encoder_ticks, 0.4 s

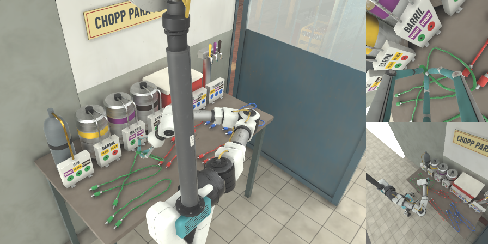R joints 83 74 -76 121 -111 63 33, 576 -241 892, 55 17 -82, -78 -24 -58, 13, tips 0 -18 198, 9 5 199, -9 4 199. Torso joints 269. Base. Camera -385 424 1973, 56 -56 -61, -70 -71 1
2997,2888,1185,3419,785,2764,2425,13,0,-18,198,9,5,199,-9,4,199,269,0,0,2048

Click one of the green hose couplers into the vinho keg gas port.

2966,2861,1184,3400,627,2777,2621,0,0,-16,198,-5,2,193,6,2,193,269,0,0,2048
